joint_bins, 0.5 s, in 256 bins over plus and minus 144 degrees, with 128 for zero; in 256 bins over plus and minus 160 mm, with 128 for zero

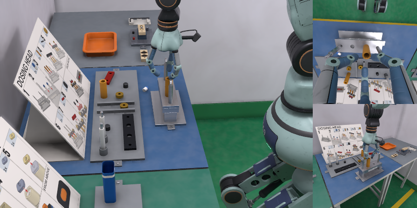R joints 7 4 115 2 50 -73, 382 -44 148, 1 0 -100, 41 91 1, 36, tips 0 -26 146, 22 13 147, -22 13 146. Torso joints 202. Camera 457 1102 811, -3 -82 -56, -100 3 1

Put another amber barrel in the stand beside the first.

131 140 109 128 135 126 65 128 128 128 128 128 128 128 128 128 128
